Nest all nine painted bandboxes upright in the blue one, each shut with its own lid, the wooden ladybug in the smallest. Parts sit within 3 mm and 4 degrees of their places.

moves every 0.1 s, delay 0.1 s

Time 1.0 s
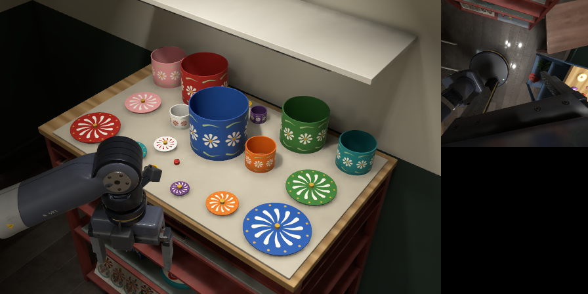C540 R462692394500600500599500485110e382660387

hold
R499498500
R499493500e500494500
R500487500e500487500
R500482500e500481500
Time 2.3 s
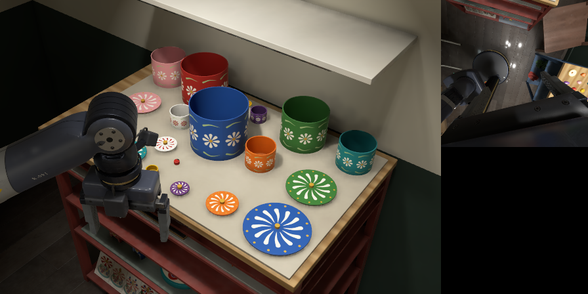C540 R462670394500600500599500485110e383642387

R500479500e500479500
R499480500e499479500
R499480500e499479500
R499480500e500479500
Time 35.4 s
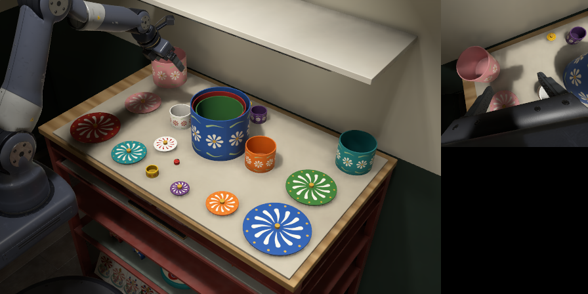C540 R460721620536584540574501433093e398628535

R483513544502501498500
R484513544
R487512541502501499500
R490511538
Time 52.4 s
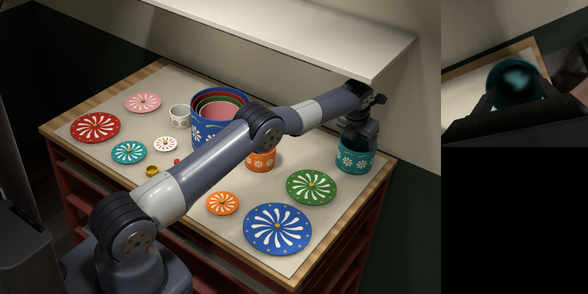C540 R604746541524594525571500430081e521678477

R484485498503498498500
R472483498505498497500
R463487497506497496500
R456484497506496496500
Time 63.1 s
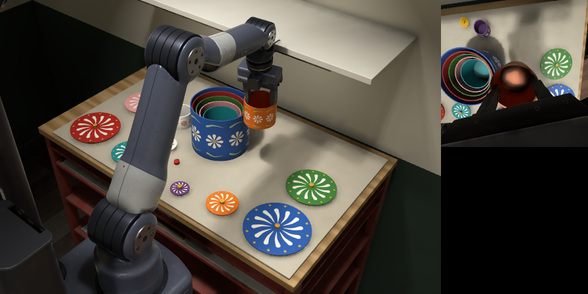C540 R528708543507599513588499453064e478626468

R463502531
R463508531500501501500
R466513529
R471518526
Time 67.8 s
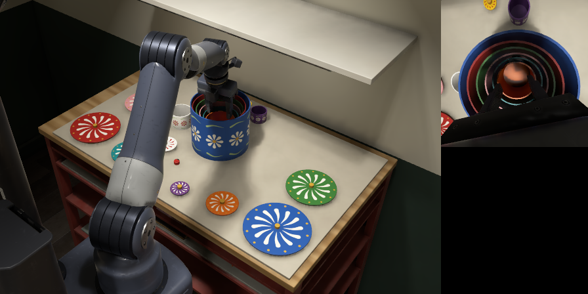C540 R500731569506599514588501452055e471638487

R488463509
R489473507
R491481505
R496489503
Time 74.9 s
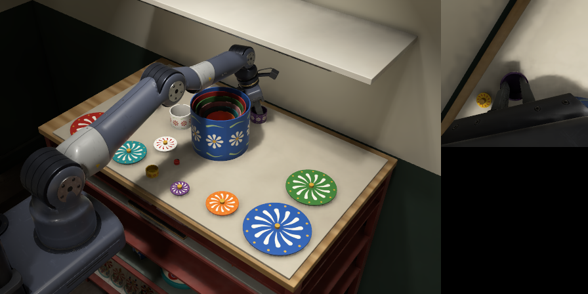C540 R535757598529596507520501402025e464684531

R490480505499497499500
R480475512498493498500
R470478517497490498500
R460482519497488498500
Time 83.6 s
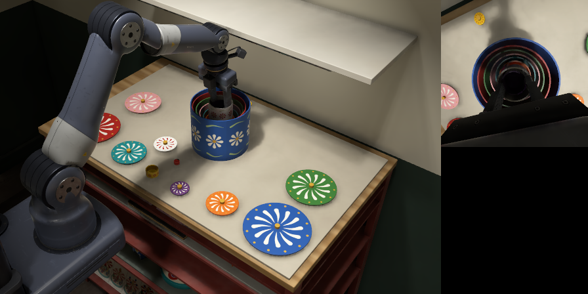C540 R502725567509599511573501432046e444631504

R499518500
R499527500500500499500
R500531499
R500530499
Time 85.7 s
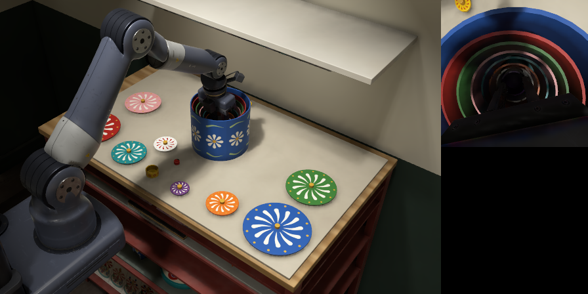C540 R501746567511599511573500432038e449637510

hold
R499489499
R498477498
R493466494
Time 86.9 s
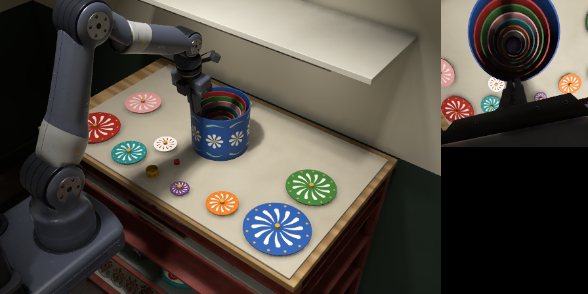C540 R479722550507599510578501437001e427617488

R464523472499497501500
R465526473499497501500
R467528474499497500500
R471530477500497500500
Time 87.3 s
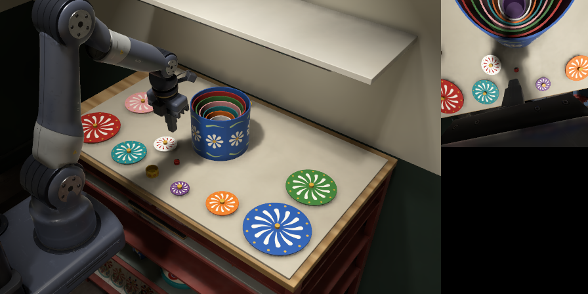C540 R463733538506599509580500440000e422615484

R474531480500498501500
R480528485499498501500
R486525489
R492520494
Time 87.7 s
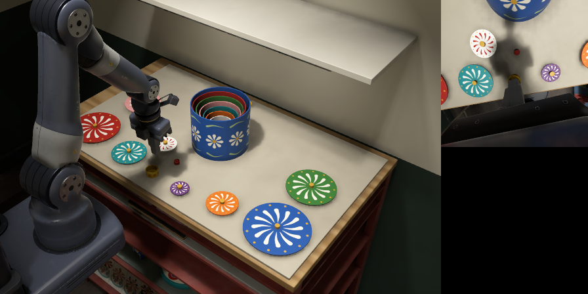C540 R453745530506599509582500443000e423616488

R496514496
R498508498
R499504499
hold
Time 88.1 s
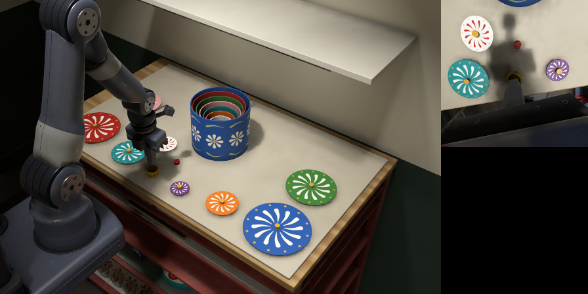C540 R451751529506599508582500443000e425618491

hold
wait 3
R501500499
hold
R501500500
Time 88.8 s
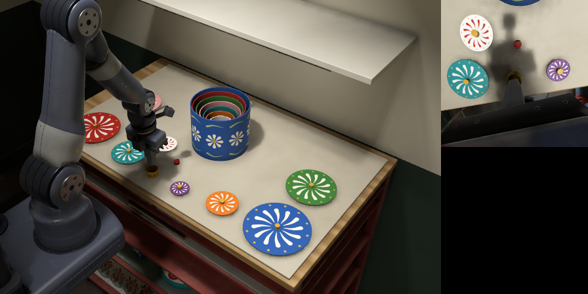C540 R451751529506599508582500443000e425618491

hold
hold
R500501499
R500502499
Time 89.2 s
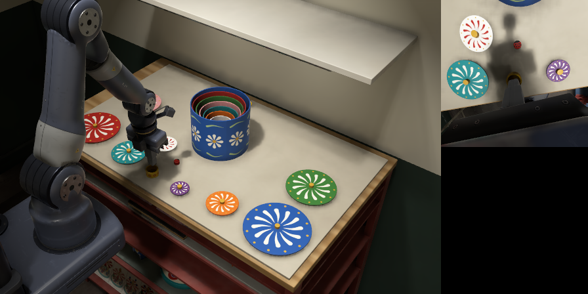C540 R451751529506599508582500443000e426618492

R501502499
hold
hold
hold
R498510500
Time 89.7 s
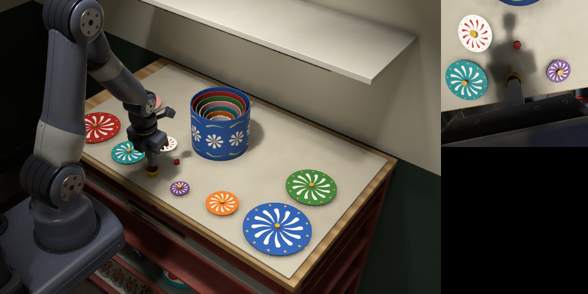C540 R452752529506599508582500443000e426618492

R497519500
R498519500
R500513500501499500510
R500507500501499500509
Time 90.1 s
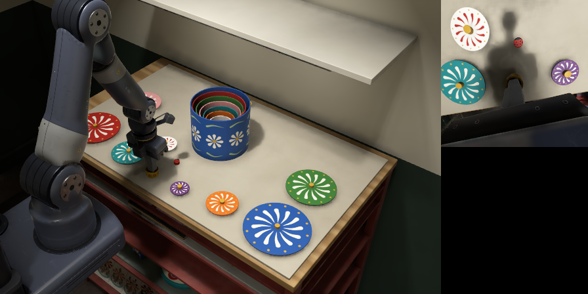C540 R451759529506599508582500443000e430622499

R500502499500500500500
hold
hold
hold
R503489500
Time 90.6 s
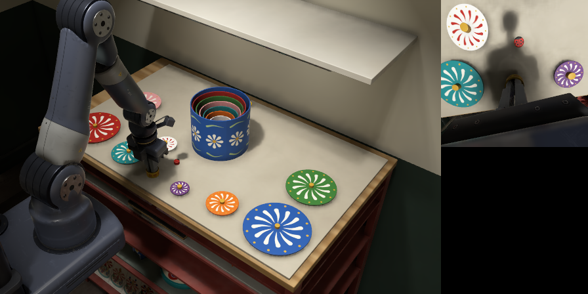C540 R451760529506599509583500444006e430622499

R508476500
R516465501499501499500
R524460503
R531458506499502499500
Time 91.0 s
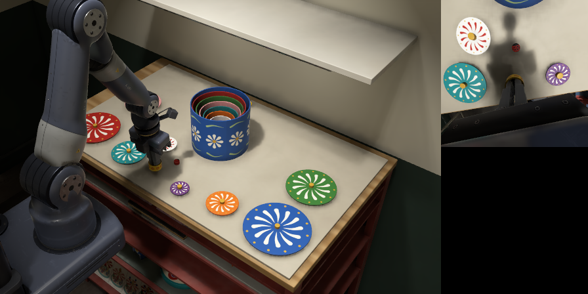C540 R455751530506599508582500443006e427618492

R535458507498502499500
R536459510498502499500
R536461512499502499500
R536463516499503499500
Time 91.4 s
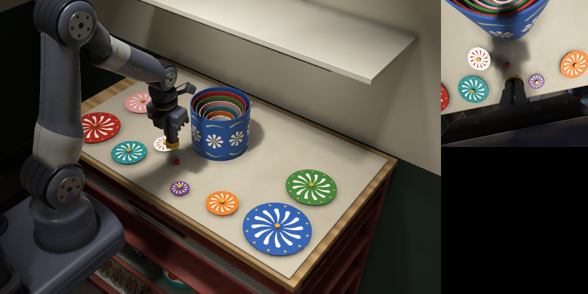C540 R471731534508600506581497441006e425615484

R537466521500503500500
R536475528500503500500
R535486533501503500500
R531502537501503500500
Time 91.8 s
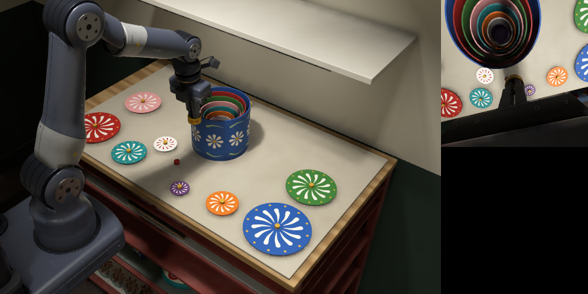C540 R487718545508600505578497437006e432619490

R528516538502504500500
R522528535502503500500
R518534530502502500500
R512534522501502500500
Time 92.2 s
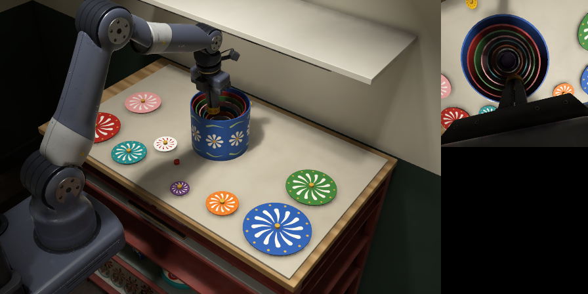C540 R498726560507600507575499434006e444630503

R507530515501501500500
R504524509501501500500
R502517505
R500509501501500500500
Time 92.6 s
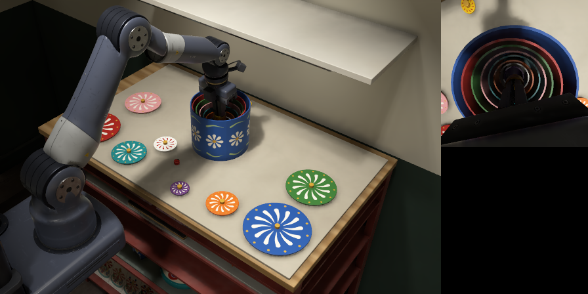C540 R502738567507599507573500432006e448636509

R500503499
R500500499
hold
hold
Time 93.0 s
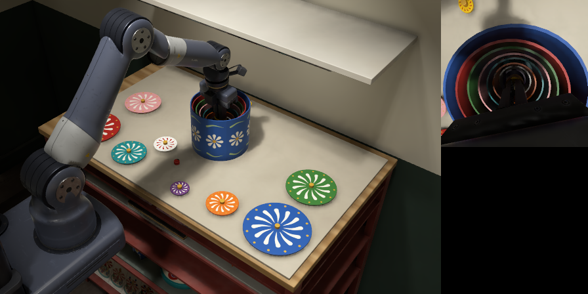C540 R502740567507599508574500432006e449637509

hold
hold
hold
R499499498
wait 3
R499508499
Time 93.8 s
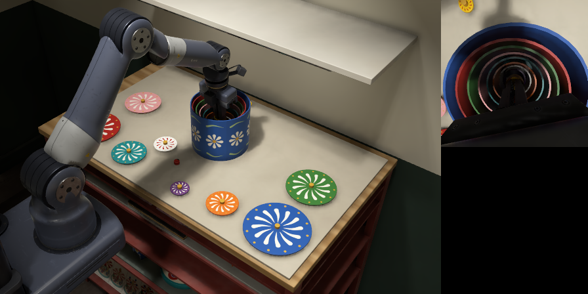C540 R501740567507599508574500432006e449637509

R499516499500500499500
R499521499
R500522499
R500517499
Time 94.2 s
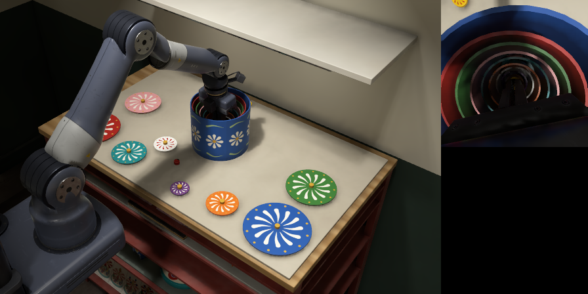C540 R501749567508599508574500432006e450640512

R500512499
R500505499
hold
hold
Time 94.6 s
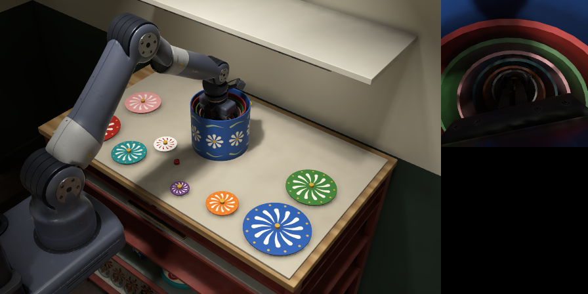C540 R501752567508599508574500432006e451641513

R499499499501500500495
hold
hold
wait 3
R500488499
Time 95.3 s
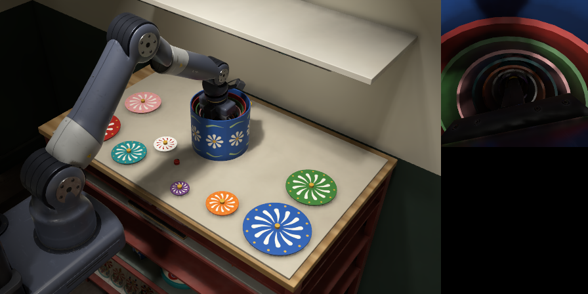C540 R501752567508599509574500432000e451641513

R498475499
R493462497500499501500
R487455496499497503500
R479452494499496504500
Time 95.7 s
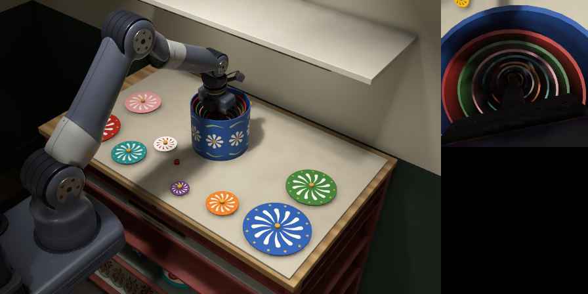C540 R499740566506599509574501433000e446634508

R472455491498496504510
R465462485498496504500
R460472481498496504525
R459488478498497503500
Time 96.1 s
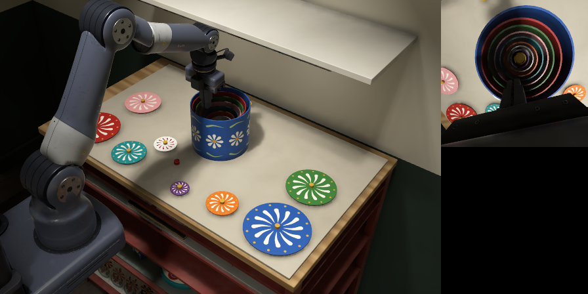C540 R487722562500600507578504438012e436624499

R461504474497498502517
R468521472
R477534472498501500500
R485541474498502500500
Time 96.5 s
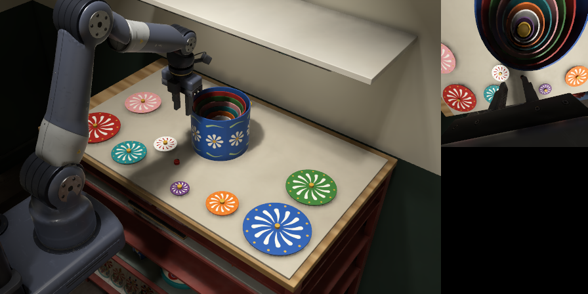C540 R471727551498600503579503439033e430620494

R492542477498502499500
R498539482
R500533487499501499503
R501524493
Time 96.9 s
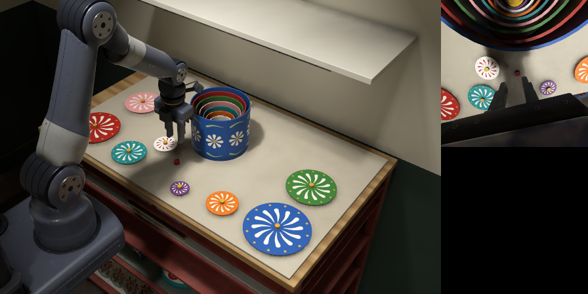C540 R468742543499600501578501438033e432622497

R500517496
R500509497
R500503499
R500501500
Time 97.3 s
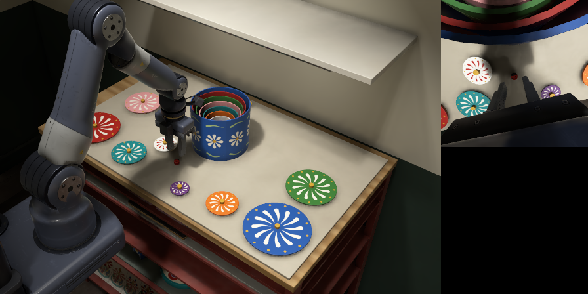C540 R468750541500600500578500437036e436625500

hold
hold
R500499499
R500501499
R500511499
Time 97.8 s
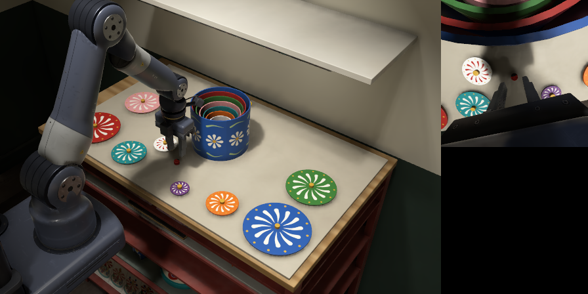C540 R468751541500600501578500437036e436625500

R499521499500500500492
R499521500
R500515500
R500508499
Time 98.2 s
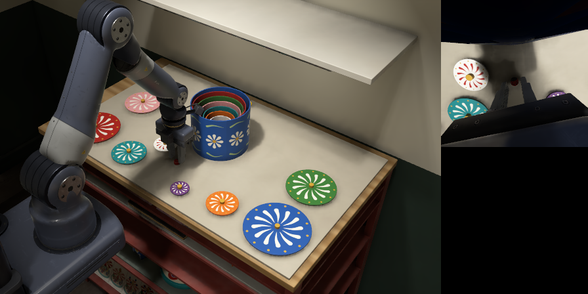C540 R468758541500600500578500437028e439628504

hold
hold
R500499499500500500481
hold
hold
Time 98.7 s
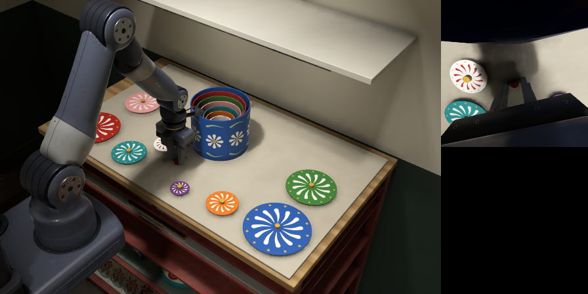C540 R468760541500600500578500437023e440629505

hold
hold
hold
R501489500
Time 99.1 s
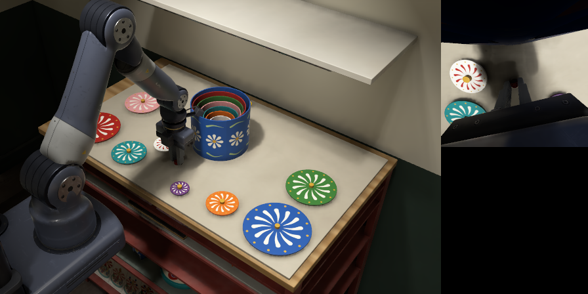C540 R468760541500600500578500437016e440629505

R502476501
R504465502
R506458504500501500500
R508453506
